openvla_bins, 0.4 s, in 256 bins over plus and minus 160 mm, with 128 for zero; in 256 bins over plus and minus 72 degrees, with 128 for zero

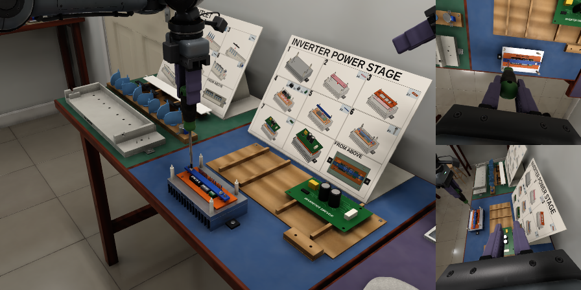R 329 -179 728, -46 24 86, 80 -31 52, 22. L -61 -105 871, -1 87 49, 54 42 -73, 31. Base. Camera 601, -1 -86 -51

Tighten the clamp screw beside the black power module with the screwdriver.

128 128 128 128 128 128 58 128 127 126 129 195 167 61 128 128 128
